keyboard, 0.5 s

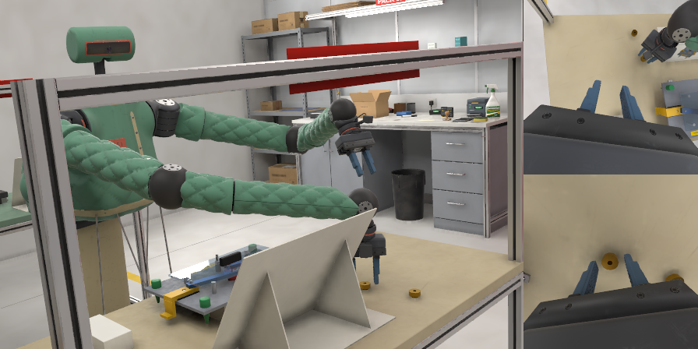R 232 590 1496, 0 100 0, 100 0 -2, 48. L 291 342 1751, 24 84 -49, -90 0 -43, 36. Base. Camera 616, -1 18 98, 100 8 0

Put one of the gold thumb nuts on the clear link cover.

R> f10
